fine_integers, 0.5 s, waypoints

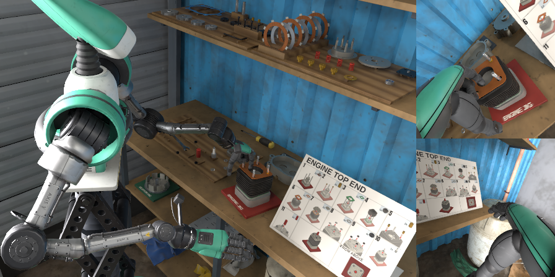R 384 -293 165, 51 29 -81, 84 -38 39, 96, tips 15 -21 118, 21 115 119, 4 116 120, -12 116 116, -28 111 97. L 491 82 171, -1 2 -100, -92 -39 0, 55, tips 15 1 125, 15 -94 126, 6 -44 74, -10 -40 66, -21 -39 60. Base. Camera 184 -1098 1038, 13 84 -52, 99 -12 5
38364,-29265,16521,23767,17135,9337,9600,1549,-2073,11814,2143,11533,11872,368,11573,12011,-1215,11559,11646,-2765,11142,9722,49114,8202,17083,-26026,17337,259,5474,1483,86,12458,1455,-9395,12570,613,-4381,7433,-1025,-4001,6595,-2133,-3885,5956,0,0,0

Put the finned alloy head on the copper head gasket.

38312,-29267,16548,23761,17136,9342,9557,1548,-2092,11804,2139,11538,11869,378,11585,11956,-1213,11539,11695,-2793,11326,9644,50049,7907,16712,-26305,16183,-201,5501,1451,106,12474,1450,-9390,12572,613,-4382,7443,-1032,-4010,6567,-2098,-3885,5957,-7,0,-1
